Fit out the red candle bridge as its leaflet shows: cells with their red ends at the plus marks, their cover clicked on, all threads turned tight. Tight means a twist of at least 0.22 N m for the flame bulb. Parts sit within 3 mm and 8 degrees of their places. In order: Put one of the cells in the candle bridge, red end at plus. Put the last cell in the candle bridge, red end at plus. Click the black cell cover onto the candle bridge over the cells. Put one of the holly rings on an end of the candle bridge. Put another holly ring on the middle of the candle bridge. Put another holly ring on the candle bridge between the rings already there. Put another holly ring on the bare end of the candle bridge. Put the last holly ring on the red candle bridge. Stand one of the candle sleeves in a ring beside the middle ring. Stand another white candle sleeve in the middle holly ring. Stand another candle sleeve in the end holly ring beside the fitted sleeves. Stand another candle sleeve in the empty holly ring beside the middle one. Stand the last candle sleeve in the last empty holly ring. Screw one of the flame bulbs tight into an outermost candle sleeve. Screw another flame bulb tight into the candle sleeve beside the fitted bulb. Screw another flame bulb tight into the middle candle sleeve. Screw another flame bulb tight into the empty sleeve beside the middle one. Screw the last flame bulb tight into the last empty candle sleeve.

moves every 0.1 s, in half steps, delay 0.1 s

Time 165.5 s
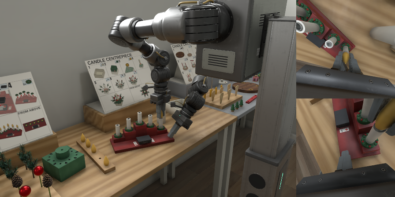C521 R525656530441578479467500594000e584576604 L516635545500600500580500561020e476527518

L500500500500630500500
L500500500500630500500e498504498
L500500500500630502500e500502500
L500500500500630500500e497508495
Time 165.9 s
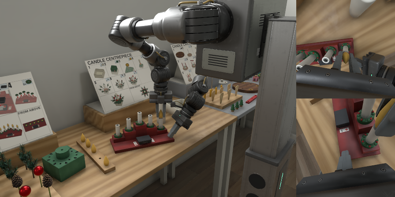C521 R525656530441578479467500594000e584576604 L516635545500600500597500475020e476527518

L500500500500630500500
L500500500500630500500e500500500
L500500500500628500500
L500500500500628500500e498504498
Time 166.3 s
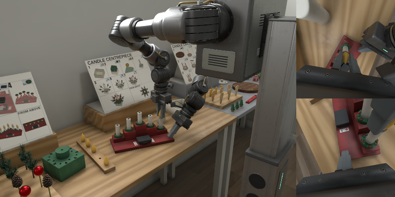C521 R525656530441578479467500594000e584576604 L516635545500600500551500414020e476527518

L500500500500622500500
L500500500500580500500
L500500500500534500500
hold
